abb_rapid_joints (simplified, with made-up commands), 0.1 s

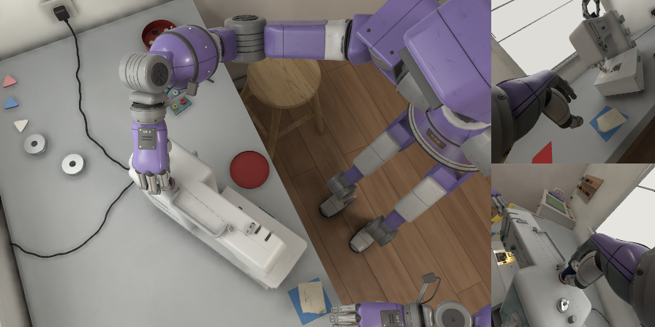R joints 90 51 -30 81 91 -81 -31, 593 -275 324, 13 17 -98, 62 76 21, 21, tips 15 29 124, 21 64 125, 4 65 125, -12 60 122. L joints 69 79 -77 130 161 18 -94, 444 169 129, 40 -29 -87, -70 51 -50, 40, tips 15 -19 125, 21 -74 125, 4 -74 125, -13 -75 121. Torso joints 411. Camera 619 39 1144, -20 -27 -94, -79 61 -1
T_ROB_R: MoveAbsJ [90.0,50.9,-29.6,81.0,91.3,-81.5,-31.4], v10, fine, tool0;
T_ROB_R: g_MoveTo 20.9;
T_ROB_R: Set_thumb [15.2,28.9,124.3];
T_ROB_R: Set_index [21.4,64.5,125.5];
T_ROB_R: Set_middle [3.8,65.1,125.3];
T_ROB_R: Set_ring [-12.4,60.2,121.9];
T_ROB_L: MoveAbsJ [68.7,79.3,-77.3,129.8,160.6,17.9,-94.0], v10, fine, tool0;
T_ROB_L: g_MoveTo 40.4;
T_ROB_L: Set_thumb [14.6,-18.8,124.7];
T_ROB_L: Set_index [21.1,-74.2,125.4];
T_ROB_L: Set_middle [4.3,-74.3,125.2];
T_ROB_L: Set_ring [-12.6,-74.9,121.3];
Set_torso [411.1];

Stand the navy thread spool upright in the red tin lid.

T_ROB_R: MoveAbsJ [90.1,50.9,-29.6,80.9,91.3,-81.5,-31.4], v10, fine, tool0;
T_ROB_R: g_MoveTo 5.9;
T_ROB_R: Set_thumb [17.2,49.9,117.3];
T_ROB_R: Set_index [20.4,51.5,121.5];
T_ROB_R: Set_middle [3.8,57.1,122.3];
T_ROB_R: Set_ring [-12.5,58.2,121.9];
T_ROB_L: g_MoveTo 40.3;
T_ROB_L: Set_thumb [15.3,-18.9,124.7];
T_ROB_L: Set_index [20.7,-75.0,125.8];
T_ROB_L: Set_middle [4.3,-74.3,125.1];
